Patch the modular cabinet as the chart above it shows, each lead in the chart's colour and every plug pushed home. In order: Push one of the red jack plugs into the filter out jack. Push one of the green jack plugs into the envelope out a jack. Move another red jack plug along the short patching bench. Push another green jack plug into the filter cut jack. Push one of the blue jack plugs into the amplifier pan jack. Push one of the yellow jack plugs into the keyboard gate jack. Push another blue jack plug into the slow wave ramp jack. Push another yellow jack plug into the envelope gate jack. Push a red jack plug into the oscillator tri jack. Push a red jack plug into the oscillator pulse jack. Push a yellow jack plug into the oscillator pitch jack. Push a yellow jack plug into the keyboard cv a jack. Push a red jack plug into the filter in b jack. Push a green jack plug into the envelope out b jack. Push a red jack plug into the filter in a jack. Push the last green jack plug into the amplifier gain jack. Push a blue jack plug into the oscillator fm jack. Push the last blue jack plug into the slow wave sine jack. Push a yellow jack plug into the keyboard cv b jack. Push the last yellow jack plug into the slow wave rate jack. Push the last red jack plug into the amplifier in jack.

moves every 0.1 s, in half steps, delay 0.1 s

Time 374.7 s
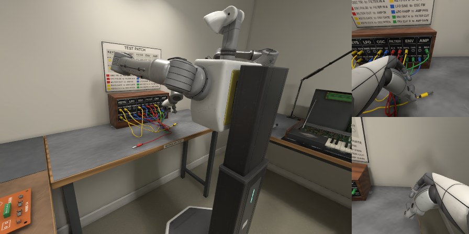C518 R553531575474597495479500598005t517535623i519566623m507547580r489544571e657481535 L496585521528585544585500447005t517464622i519434624m507453580r489456571e430505461

L505566504
L503548500
L501526498
L500514497
hold
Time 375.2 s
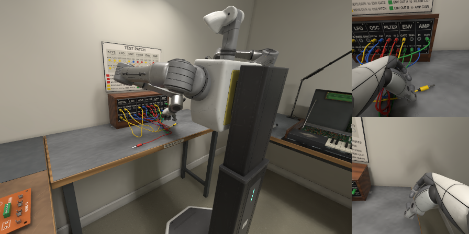C518 R553531575474597495479500598005t517535623i519566623m507547580r489544571e657481535 L496599523528585544585500447005t517464622i519434624m507453580r489456571e432517463

hold
hold
hold
L506504508
L514510520
L520520528
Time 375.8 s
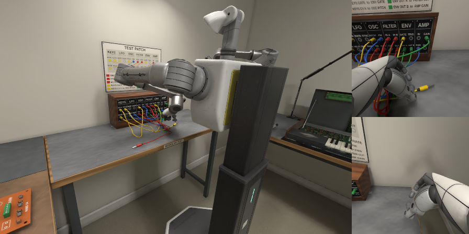C518 R553531575474597495479500598005t517535623i519566623m507547580r489544571e657481535 L497600524528585544585500447005t517464622i519434624m507453580r489456571e433518464

L522530533501500498500
L518540529
L514542520503502500500
L508536509
L503526503
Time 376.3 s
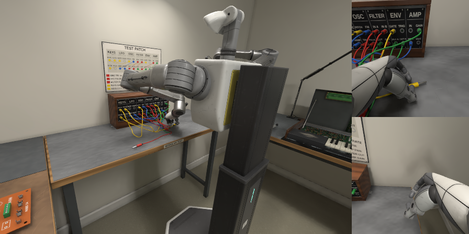C518 R553531575474597494479500598005t517535623i519566623m507547580r489544571e657481535 L502610531529585545584500446005t517464622i519434624m507453580r489456571e438526469

L501516498
L500510497
hold
hold
hold
L500496497t500497500i500503500
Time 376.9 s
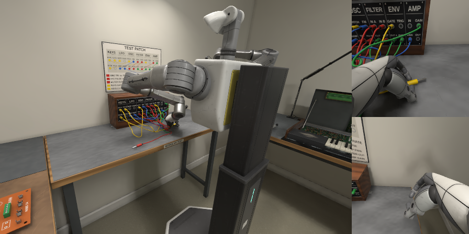C518 R553531575474597495479500598005t517535623i519566623m507547580r489544571e657481535 L502613532529584545584500446005t517464622i519434624m507453580r489456571e440529469

Lt500496500i500505500
hold
L501496498t499500500i500501499
L501492498t501490496i502510494m500500498r500500498
L501488496t502480491i504520488m500500496r500500497
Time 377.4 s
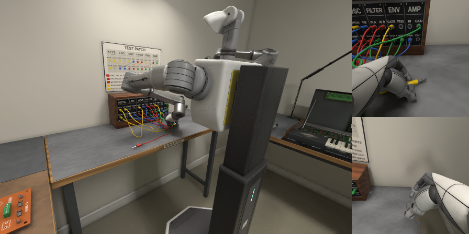C518 R553531575474597495479500598005t517535623i519566623m507547580r489544571e657481535 L502613532529584545584500446002t517463622i519436624m507453580r489456571e439529469

L506482487t503473487i505525484r500500497
L515474476t503474488m500500497r500500497
L522458463500498500500t503474487i504524485m500500497r500500497
L524446452500496500500t503474487m500500497r500500497e506468511
L520432435502486501500t503474487m500500497r500500497e509470514
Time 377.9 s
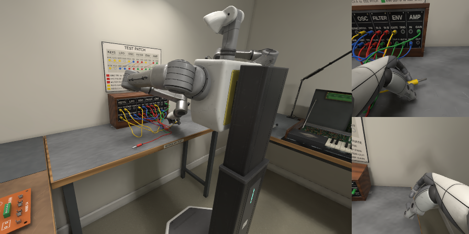C518 R553531575474597494479500598005t517535623i519566623m507547580r489544571e657481535 L505605526528584545585500447000t518460621i520438622m507453575r489456566e439526469

L513422424502474504500t503474487m500500497r500499497e523464525
L494418418502464507500t503474487m500500497r500499497e541436538
L475422419501456508500t503474487m500500497r500499497e553412543
L455430426501452508500t503474487m500500497e550404533
L440438432501448511500t503474487m500499498r500499498e540410521
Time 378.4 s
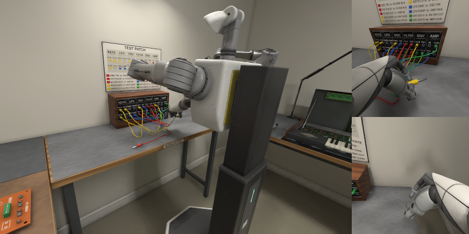C518 R553531575474597494479500598005t517535623i519566623m507547580r489544571e657481535 L503586507511584552596504472000t518460622i520438623m507453570r489455562e447512476

L427446441498446511500t503474487m500499498e530410508
L419456450498444511500t503474487m500499499r500498499e523412498
L411464459498444511500t503474487e515410489
L407472467496446510500t503474487e509412481
L398478477495446509500t503474487e505412473
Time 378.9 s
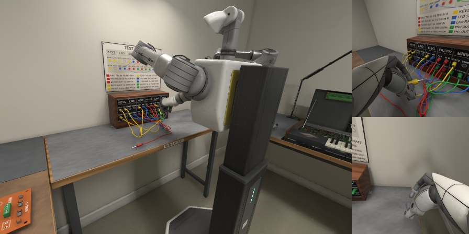C518 R553531575474597494479500598005t517535623i519566623m507547580r489544571e657481535 L481575495479584550597513518000t518460622i520438623m507452568r489453560e453489478

L391484485495446509500t503474487e507420471
L388492495495450509500t503474487e494446471
L387500508495454506500t503474487e471480469
L388512522496464505500t503474487
L394522530497474503500t503474486
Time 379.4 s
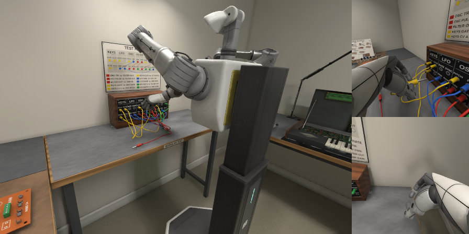C518 R553531575474596495479500598005t517535623i519566623m507547580r489544571e657481535 L453573494455584532580521557000t518460622i520438623m507452568r489453560e451473470

L410526536t503474486
L432526536t503474487e471534491
L454522531502500501500t503474487e479534497
L472516523t503474487
L484510515t503474487
